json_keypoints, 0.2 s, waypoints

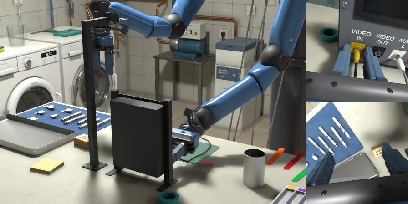R 615 -225 241, 0 0 -100, 0 100 0, 94. L 643 228 63, 89 38 -26, 40 -92 1, 28. Base. Camera 1360 1335 662, -50 -81 -31, -85 53 -2
{"right": {"points": [614.5, -224.5, 360.7, 614.5, -281.5, 240.7, 614.5, -167.5, 240.7]}, "left": {"points": [537.0, 181.6, 94.4, 652.9, 205.6, 63.0, 633.6, 249.9, 62.7]}, "base": [0.0, 0.0, 0.000]}

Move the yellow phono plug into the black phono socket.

{"right": {"points": [614.6, -224.7, 360.6, 614.7, -281.7, 240.6, 614.7, -167.7, 240.6]}, "left": {"points": [537.1, 181.5, 94.5, 647.4, 218.3, 63.0, 639.2, 237.0, 62.9]}, "base": [0.1, -0.1, 0.000]}
